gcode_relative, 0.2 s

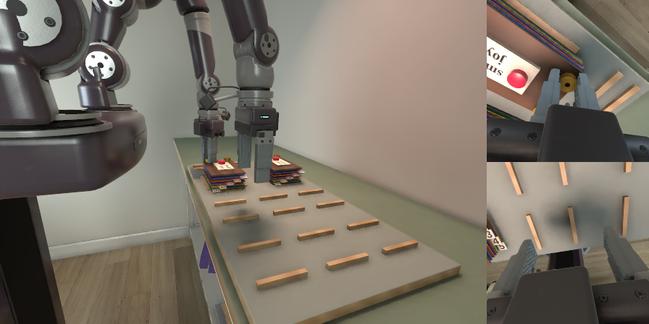R 354 -106 128, 1 0 -100, 0 -100 0, 86. L 324 187 80, 0 0 -100, -45 90 0, 24. Base. Camera 185 -514 261, 33 91 -26, 94 -34 3

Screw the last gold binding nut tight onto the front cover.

T2 G91 G1 X0.0 Y0.0 Z0.0 A0.0 B0.0 C0.0 S32.6
